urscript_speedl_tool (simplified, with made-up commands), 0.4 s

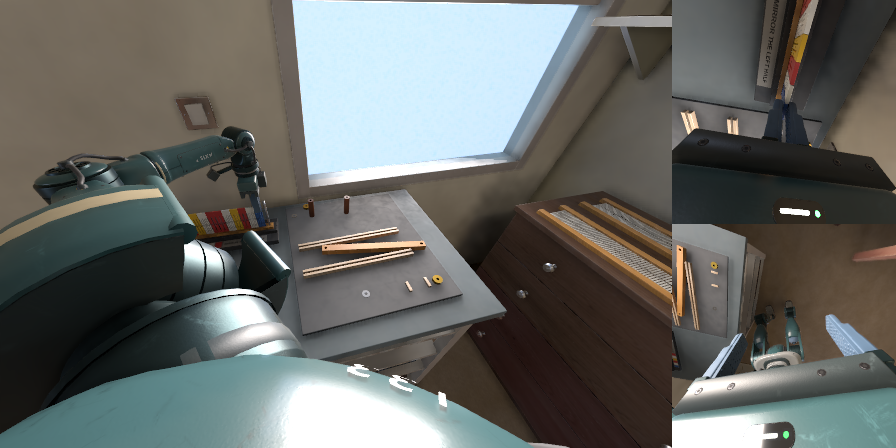R 363 76 56, 0 100 0, 68 0 -73, 110. L -246 429 555, -1 100 0, -21 0 98, 7. Base. Head 47 42. Camera 549, 0 67 74, 100 0 0

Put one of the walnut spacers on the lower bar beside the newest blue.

right: speedl(in_tool([0.000, 0.000, 0.000, 0.00, 0.00, 0.00]), a=5)
right: rq_move(0)
left: speedl(in_tool([0.000, 0.000, 0.000, 0.00, 0.00, 0.00]), a=5)
left: rq_move(217)
set_base([0.000, 0.000, 0.000])
set_head([0.00, 0.00])
